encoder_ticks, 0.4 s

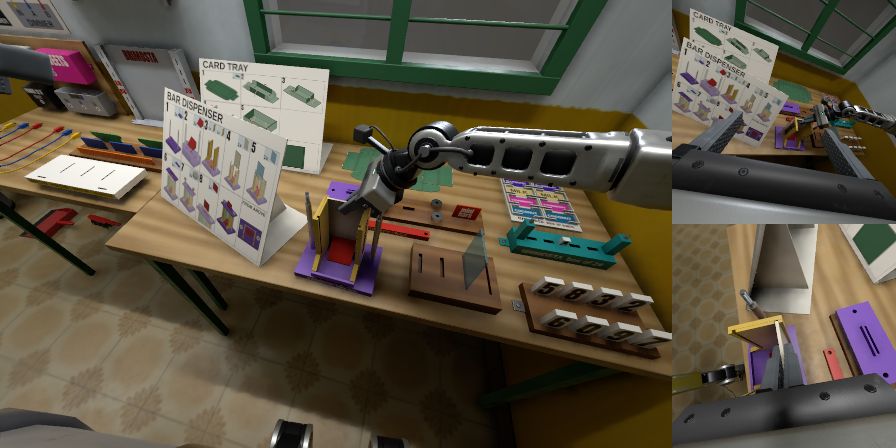R joints 85 26 -101 88 -79 41 -25, 491 34 153, 11 61 -79, 98 -18 0, 3. L joints 17 60 51 137 -79 100 30, 319 315 446, 77 -41 -50, -33 -91 24, 110. Torso joints 435. Base. Camera 117 10 525, 65 8 -75, 12 -99 0
3020,2341,902,3054,1154,2519,1768,3,2240,2727,2625,3606,1146,3186,2390,110,435,0,0,2048

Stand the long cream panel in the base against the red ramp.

3021,2341,902,3054,1154,2520,1769,18,2240,2727,2625,3606,1146,3186,2390,110,435,0,0,2048
